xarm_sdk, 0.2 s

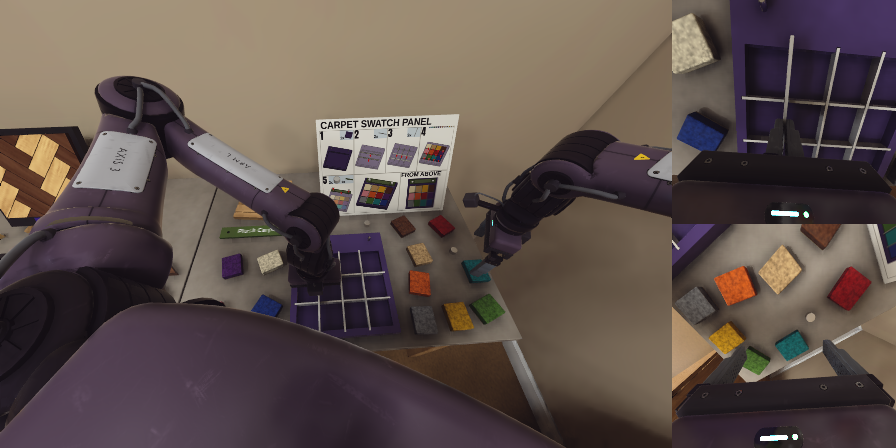R 500 -202 944, 0 0 -100, 100 -4 0, 110. L 295 146 870, 6 2 -100, 43 -90 1, 3. Base. Head 22 55. Camera 123 27 1436, 54 22 -82, 37 -93 0
right.set_servo_cartesian([500.1, -201.8, 943.5, 179.8, -0.1, 87.8])
right.set_gripper_position(850)
left.set_servo_cartesian([295.3, 145.7, 870.1, 179.6, -3.6, 25.4])
left.set_gripper_position(26)
base.move(0.0, 0.0, 0.0)
head.move(21.8, 54.5)

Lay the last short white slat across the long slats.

right.set_servo_cartesian([500.2, -202.0, 943.6, 179.8, -0.1, 87.8])
left.set_servo_cartesian([293.3, 145.4, 867.6, 179.7, -3.1, 25.9])
left.set_gripper_position(2)
base.move(0.1, 0.0, 0.0)
